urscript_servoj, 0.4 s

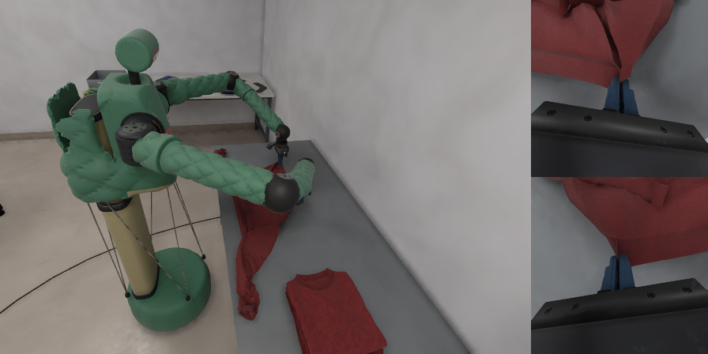R joints 90 40 -112 101 85 -68 60, 769 -169 918, 1 0 -100, -5 100 0, 3. L joints 89 43 -110 104 83 -69 65, 754 191 918, 1 0 -100, -5 100 0, 3. Torso joints 782. Base. Camera 317 -1151 1814, 21 79 -58, 98 -21 5
servoj([1.5741, 0.6984, -1.9539, 1.7712, 1.4760, -1.1832, 1.0454]) # right
rq_move(248) # right
servoj([1.5548, 0.7504, -1.9286, 1.8127, 1.4491, -1.2076, 1.1393]) # left
rq_move(247) # left
set_torso([0.782])
set_base([0.000, 0.000, 0.0000])

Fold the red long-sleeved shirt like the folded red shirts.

servoj([1.6681, 0.7596, -1.9231, 1.9059, 1.5325, -1.2717, 1.1110]) # right
rq_move(249) # right
servoj([1.6528, 0.8066, -1.9013, 1.9366, 1.5105, -1.2896, 1.1684]) # left
rq_move(251) # left
set_torso([0.775])
set_base([0.000, 0.000, -0.0001])
